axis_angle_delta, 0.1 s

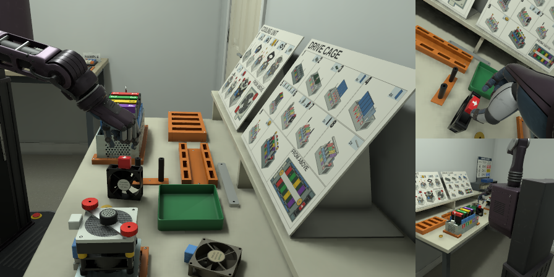R 649 -331 139, -4 17 -98, 98 20 0, 23, tips 12 15 104, 13 64 106, 5 37 62, -9 34 56, -19 34 49. Base. Camera 994 -1005 458, -20 91 -37, 97 24 6

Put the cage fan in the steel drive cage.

position: 0.0 0.0 -0.2; rotation: -0.85 -0.53 -0.09 0.3; gripper: 2.3; thumb: 0.0 0.0 0.0; index: 0.0 0.0 0.0; middle: 0.0 0.0 -0.1; ring: 0.0 0.0 0.0; little: 0.0 0.0 0.0
base: 0.0 0.0 0.0
